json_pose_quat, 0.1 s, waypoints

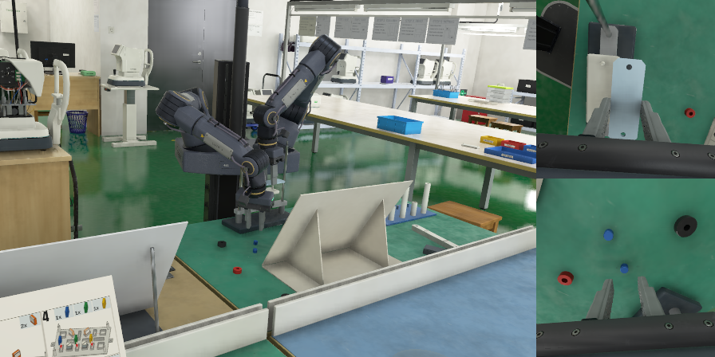R 525 -55 821, -22 13 -97, -53 -85 0, 32. L 367 34 925, -6 14 -99, 92 40 0, 39. Base. Camera 1974 -493 1389, -92 30 -26, 29 95 7
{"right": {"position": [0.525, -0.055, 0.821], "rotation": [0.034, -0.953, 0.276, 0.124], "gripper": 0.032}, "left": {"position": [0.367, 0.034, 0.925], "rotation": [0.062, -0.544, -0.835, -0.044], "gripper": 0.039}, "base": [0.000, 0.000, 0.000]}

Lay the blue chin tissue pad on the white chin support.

{"right": {"position": [0.525, -0.054, 0.821]}, "left": {"position": [0.356, 0.032, 0.920], "rotation": [0.062, -0.545, -0.835, -0.042], "gripper": 0.000}, "base": [0.000, 0.000, -0.001]}
